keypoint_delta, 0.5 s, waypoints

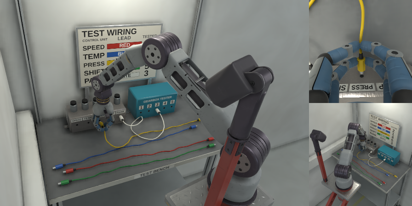R -165 848 1009, 0 100 -2, -91 0 -41, 0, tips 18 -7 143, 18 7 143, -18 14 146, -18 -12 145. Base. Camera 905, 6 56 83, 99 -10 0

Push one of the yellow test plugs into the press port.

R500504503499500500500500500t500523485i500467477m500457470r500541472 B500500500
